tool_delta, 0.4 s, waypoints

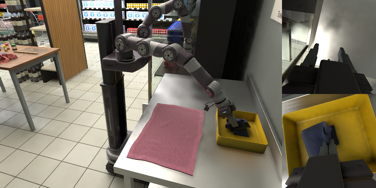R 471 618 801, 56 80 -21, -36 0 -93, 7. L 364 571 1516, 1 100 0, -17 0 -99, 59. Base. Camera 1533, -1 48 88, 100 2 0

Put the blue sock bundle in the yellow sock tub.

R500503501500501500499 L499500500500500500500 B500500500
